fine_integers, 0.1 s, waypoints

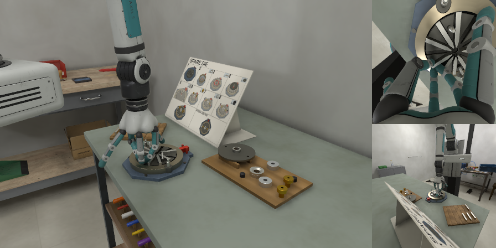R 409 -38 44, -2 -1 -100, -20 -98 2, 5, tips 0 -10 146, 106 -35 135, 6 9 147, -7 9 147, -107 -35 135. Base. Camera -108 -552 433, 76 53 -37, 56 -83 -3
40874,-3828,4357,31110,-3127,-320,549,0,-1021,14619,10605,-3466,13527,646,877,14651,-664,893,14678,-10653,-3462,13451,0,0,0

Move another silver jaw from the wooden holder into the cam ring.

40874,-3782,4374,31109,-3120,-353,795,0,-1090,14594,10705,-3467,13527,697,978,14651,-714,995,14677,-10644,-3462,13565,6,41,0
